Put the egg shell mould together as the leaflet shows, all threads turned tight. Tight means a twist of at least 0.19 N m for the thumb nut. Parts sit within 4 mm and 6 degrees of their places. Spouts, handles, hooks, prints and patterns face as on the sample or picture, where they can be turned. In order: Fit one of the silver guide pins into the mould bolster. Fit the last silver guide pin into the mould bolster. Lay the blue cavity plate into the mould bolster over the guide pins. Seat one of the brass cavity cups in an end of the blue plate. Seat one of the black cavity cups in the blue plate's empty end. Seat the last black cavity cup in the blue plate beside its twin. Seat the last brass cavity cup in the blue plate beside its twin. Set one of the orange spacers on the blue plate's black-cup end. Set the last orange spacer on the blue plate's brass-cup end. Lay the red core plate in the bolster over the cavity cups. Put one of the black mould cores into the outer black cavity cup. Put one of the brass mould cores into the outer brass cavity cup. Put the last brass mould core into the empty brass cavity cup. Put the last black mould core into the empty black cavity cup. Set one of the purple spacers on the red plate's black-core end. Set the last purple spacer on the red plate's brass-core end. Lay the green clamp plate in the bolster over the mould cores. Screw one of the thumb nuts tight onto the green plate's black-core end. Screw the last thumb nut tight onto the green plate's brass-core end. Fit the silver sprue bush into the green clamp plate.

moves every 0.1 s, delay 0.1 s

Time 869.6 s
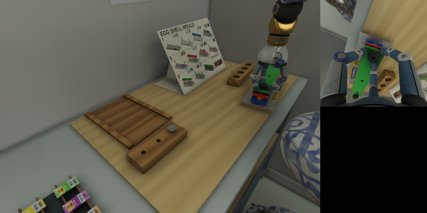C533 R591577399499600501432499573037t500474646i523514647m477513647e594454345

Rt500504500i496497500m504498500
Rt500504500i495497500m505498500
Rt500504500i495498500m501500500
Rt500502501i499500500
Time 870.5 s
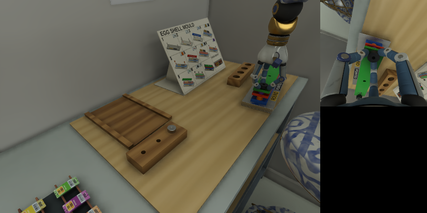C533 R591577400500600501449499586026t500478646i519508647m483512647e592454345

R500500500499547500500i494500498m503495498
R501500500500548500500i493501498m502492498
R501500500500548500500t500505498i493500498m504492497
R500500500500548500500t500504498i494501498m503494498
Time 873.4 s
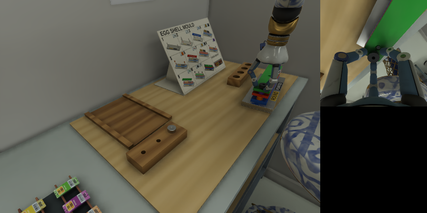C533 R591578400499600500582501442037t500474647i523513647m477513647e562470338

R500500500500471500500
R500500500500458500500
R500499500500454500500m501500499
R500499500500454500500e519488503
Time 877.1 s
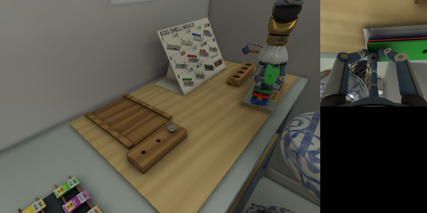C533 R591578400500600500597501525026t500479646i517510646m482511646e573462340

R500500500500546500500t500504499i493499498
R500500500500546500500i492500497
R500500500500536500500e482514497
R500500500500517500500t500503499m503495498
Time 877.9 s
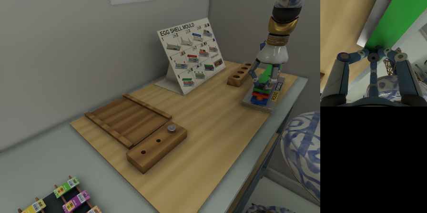C533 R591578400499600500581500442026t500479646i518510647m481510646e562471338

Rt500514494i480491489m519489490
R500500499500504500500t500513494i482490490m517490491
R500499499500512500500t500510496i485492493m514493493
R500499500500517500500
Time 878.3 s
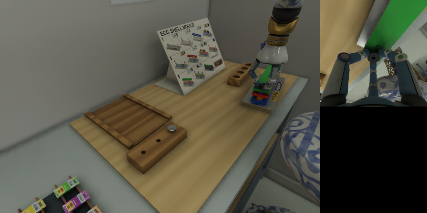C533 R591578400499600500578500438024t500480646i517511646m482509646e561471338

R500500500500518500500
R500500500500518500500t500511495i481493491m514489492
R500499500500519500500t500513494i479493489m515487491
R500499500500519500500t500515493i477493488m516485489
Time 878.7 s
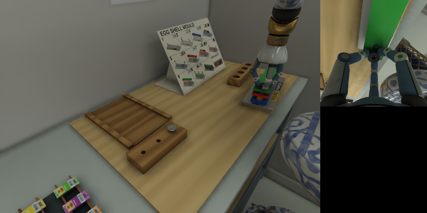C533 R591578400499600500558500419024t500480646i518508646m484512646e558474337

R500500500500518500500
R500499500500518500500
R500499500500519500500t500514493i476494488
R500499500500519500500
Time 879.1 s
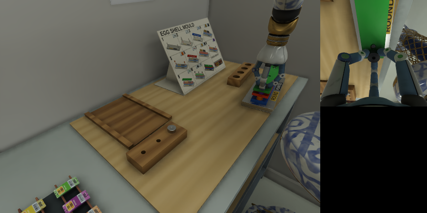C533 R591578400499600500533500406024t500481646i518508646m484512646e556476337

R500499500500519500500e492510499
R500499500500519500500m515484490
R500499500500518500500
R500499500500519500500
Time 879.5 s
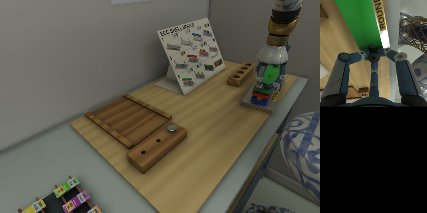C533 R591578400500600500505500400023t500481646i518508646m484512646e552480336

R500499500500519500500i475495488m514483490
R500499500500514500500
R500499500500507500500
Ri475496487m514482489
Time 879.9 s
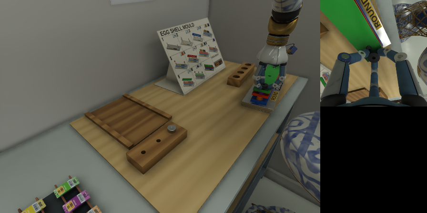C533 R591578400500600500483500401024t500481646i518508646m484512646e550483336

hold
hold
R500499500500506500500t501514493i475497488m514481489
R500499500500512500500
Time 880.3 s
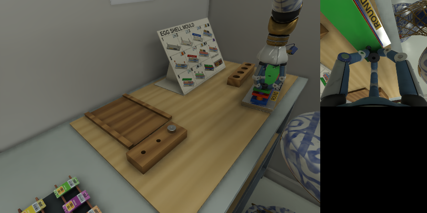C533 R591578400500600500479500402024t500480646i518509646m483511646e550483336

R500499500500514500500
R500500500500514500500
R500500500500514500500
R500499500500513501500
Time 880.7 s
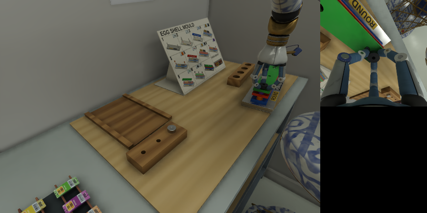C533 R591578399500600500460500408024t500480646i517510646m483511646e548486336

R500499500500508500500
hold
hold
Rt501511495i483494492m511486492
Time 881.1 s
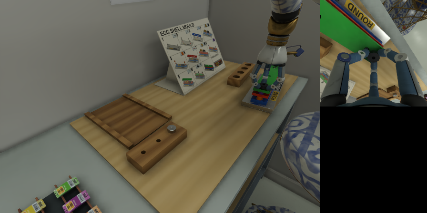C533 R591578399500600500454500411024t500480646i518509646m483511646e548486336

Rt500504499i493499498m504495498
Rt500499500i500501500m499500500
Rt500499500i501501500m499501500
Rt500498500i501501500m498500500
Rt500498500i501502500m498500500
Rt500495500i505504500m495502500
Rt500495500m494502500
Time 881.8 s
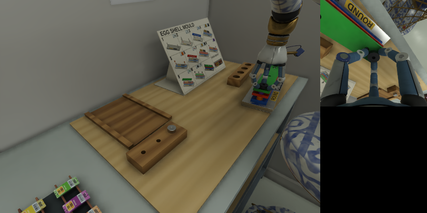C533 R591578399500600500454500411030t500476646i520511647m480512646e548486336

Rt500496500
hold
Rt500499500
R500495500t500499500e500501500
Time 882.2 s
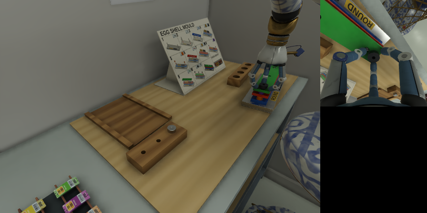C533 R591578399500600500454500411040t500472647i525514647m475514646e548486336

R500490500e501498497
R498485499500496500500e503494493
R495481498500491501500e504491489
R488483494500487500500
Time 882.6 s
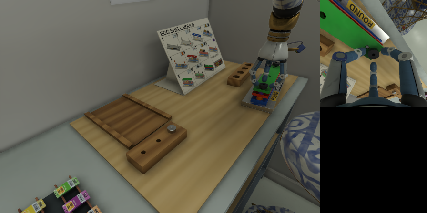C533 R590573399500600500456500410041t500471647i525514647m475514646e548485334

R482488491500484500500
R477493489500482500500
R475497489499482500500
R475500489499482500500
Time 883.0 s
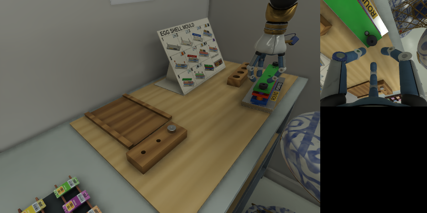C533 R583568396500600500478500402041t500471647i525514647m475514646e550482325

R476503488500482500500
R476504488500482500500
R475503488500483501500
R475503488500483501500
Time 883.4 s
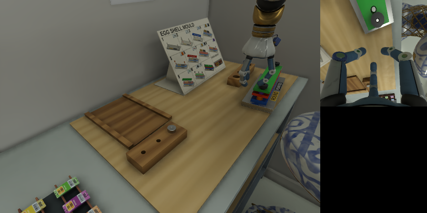C533 R572569391500600500506500400041t500471647i525514647m475514646e551481316

R476504488500482500500
R476504489500482500500
R475504489500483501500
R475503488500483501500
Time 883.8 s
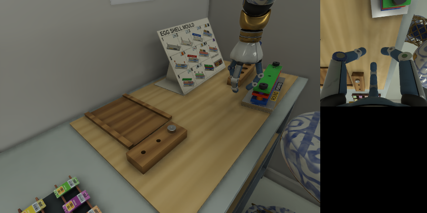C533 R561570386500600500533500406041t500471647i525514647m475514646e552480309

R476503488500482500500
R476504489500482500500
R475504489499482500500e500502492
R475503488499482501500e500502493
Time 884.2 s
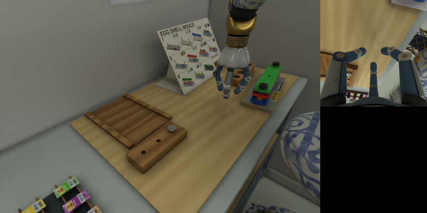C533 R549572381500600500557500418041t500471647i525514647m475514646e553480305

R476503488500483501500
R476504488500483500500
R475504489500482500500
R475504489500482501500
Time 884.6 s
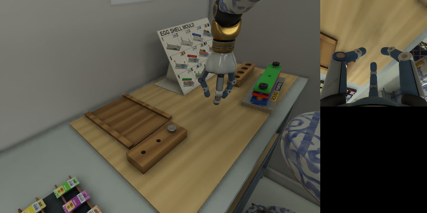C533 R537574375500600500579500439041t500471647i525514647m475514646e553481301

R476503488500482501500
R476503488500482501500
R475504489500483500500
R475504489500483500500
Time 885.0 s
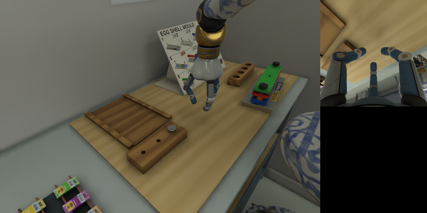C533 R527575370500600500592500461041t500471647i525514647m475514646e553481300

R476504489500482501500
R476503489500482501500
R476503488499483500500e496507499
R476504488499483500500e495508499
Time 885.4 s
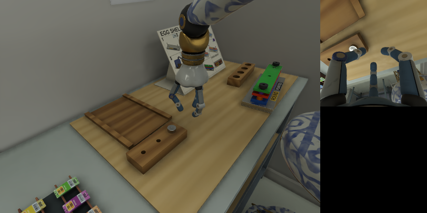C533 R516577366500600500599500487041t500471647i525514647m475514646e552483300

R476504489500483501500
R479503490500485501500
R483502492500488501500
R489502495500492501500
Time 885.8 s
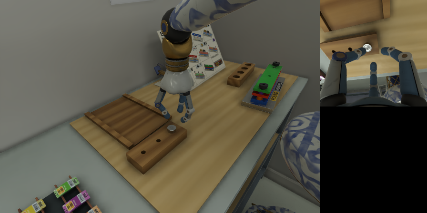C533 R505579361500600500599500512041t500471647i525514647m475514646e550486299

R494501498500495500500
R497500499
hold
hold
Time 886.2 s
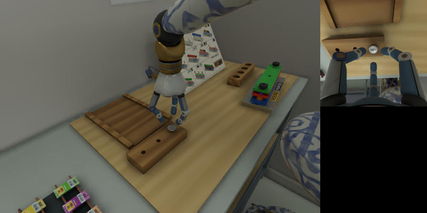C533 R502579359500600500598500521041t500471647i525514647m475514646e549487300

hold
hold
R501503500
R501506499
R500512499
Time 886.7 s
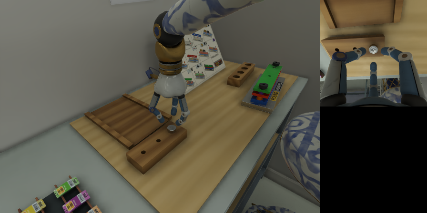C533 R502580359500600500598500521041t500471647i525514647m475514646e549487300

R500517499
R500517499
R501514500
R501510500
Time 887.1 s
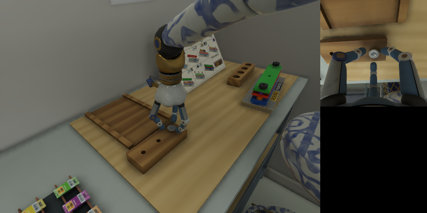C533 R502587359500600500598500521041t500471647i525514647m475514646e548490300

R500507500
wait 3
Ri501501500
hold
hold
Rt500505500i496497500m504498500
hold
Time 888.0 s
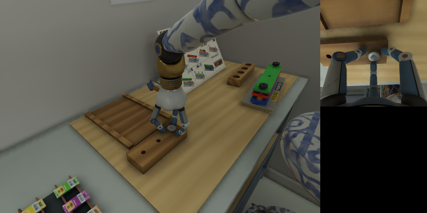C533 R502590359500600500598500521042t500471647i525515647m475514646e547491300

Rt500505500i496497500m504498500
Rt500505500i495497500m504498500
Rt500505500i495498500m504498500
Rt500505500i495498500m504498500
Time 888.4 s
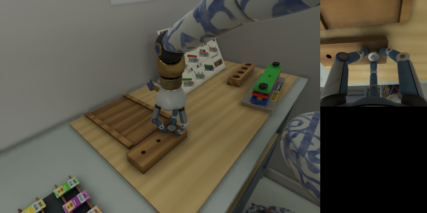C533 R502590359500600500598500521029t500478647i520511647m480512646e547491300

Rt500505500i495497500m504498500
Rt500501500i499499500m501500500
Rt500505498i494496497m506496497
R500501500t500509495i489493493m511493494
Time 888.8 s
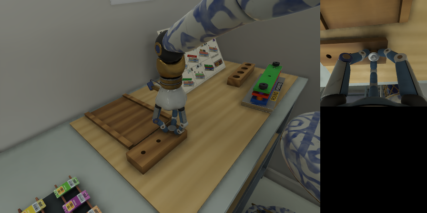C533 R502590359500600500598500521024t500481647i517510647m482511647e547491300

Rt500511494i486491492m514492492
Ri487492493m513493493
R500497500
R500492500t500510496
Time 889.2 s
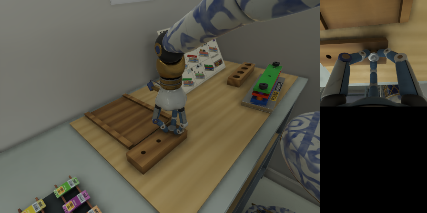C533 R502589359500600500598500521022t500481646i516510646m483510646e547491300

R501483500e504494498
R501474501e507490497
R509473507500499500500e509485501
R524478517e510482506
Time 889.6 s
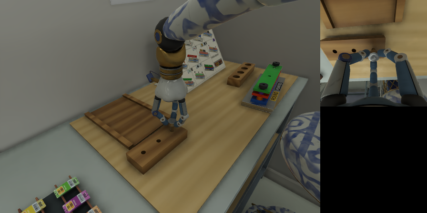C533 R503581359500600500598500521022t500481646i516509646m483510646e549488300

R536485526500499500500e510481511
R541490531500498500500e509483515
R542494532
R543495532500498499500
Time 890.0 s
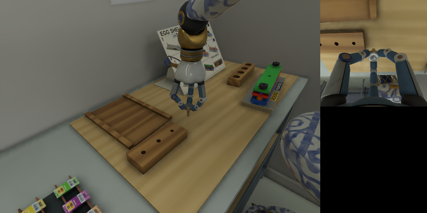C533 R519575371499600500597501524022t500481646i516509646m483510646e553480304

R543495532
R543494532500498499500
R544494532e506490522
R544495531500498500500e505492523
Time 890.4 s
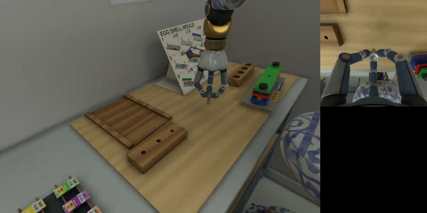C533 R538573385499600500596501526022t500481646i516509646m483510646e557473314

R543495530
R545495530501498499500
R545495528501498499500
R546495527
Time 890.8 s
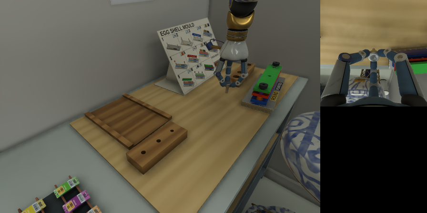C533 R561571399499600500596501529022t500481646i516509646m483510646e562468328

R546494527500498500500
R546494526e510498528
R546495526500498499500
R546495526501498499500
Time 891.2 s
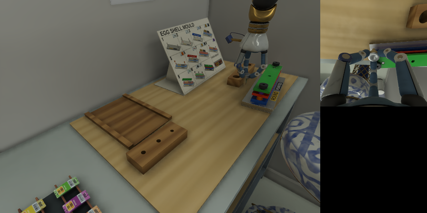C533 R582569411499600500595501532022t500481646i516509646m483510646e567467341

R547495526
R547495526500499500500
R543495524500498500500
R536496520e510505524
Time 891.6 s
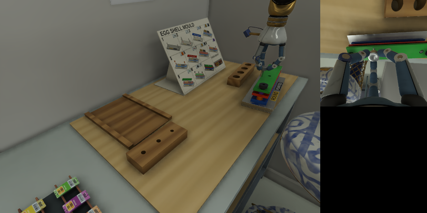C533 R602567422499600500594501534022t500481646i516509646m483510646e575467355

R527498515501499499500
R517500510
R509500505
hold
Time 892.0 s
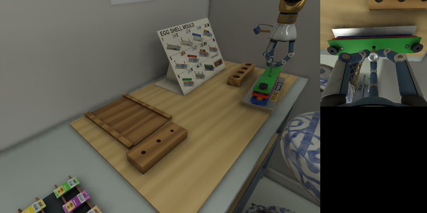C533 R611566426499600500594501535022t500481646i516509646m483510646e577469361

R500499500
hold
hold
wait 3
R500503500
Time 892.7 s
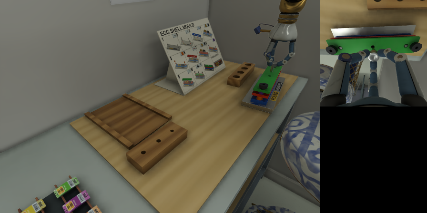C533 R611566427500600501594500535022t500481646i516509646m483510646e577469361

R500507500501500501500
R500509500i487493493m512492494
R500509500
R500508500
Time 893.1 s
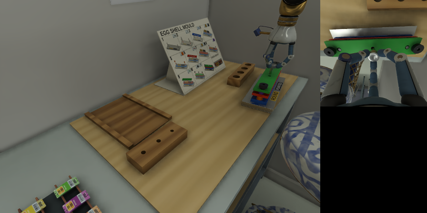C533 R611569427499600501594501535022t500481646i516510646m483510646e577470362

R500506500
hold
hold
hold
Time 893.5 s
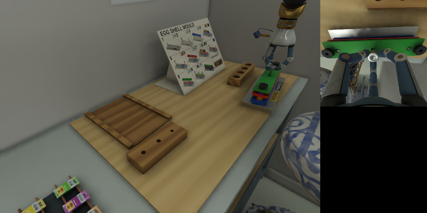C533 R611571427499600502594501535022t500481646i516509645m482509646e577470363

R500502501
R499500501
hold
R499500499t500511495i488493495m513494494
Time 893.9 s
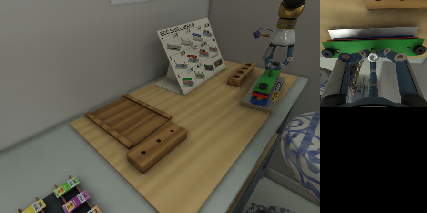C533 R611570427499600501594501535022t500481646i516509645m482509646e577470363

R500500499
R502501499
hold
R502500500
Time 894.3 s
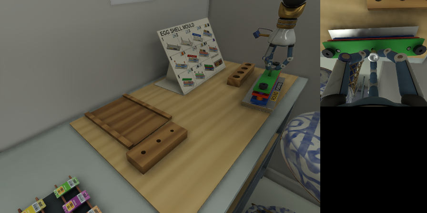C533 R611570426499600501594501535022t500481646i516510646m483510646e577470362

R501501502
hold
R499501502
hold
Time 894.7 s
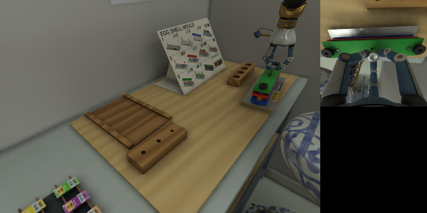C533 R611570427499600501594501535022t500482646i517510646m483510646e577470363

R498501501
R498501499
R499502499
R501503499
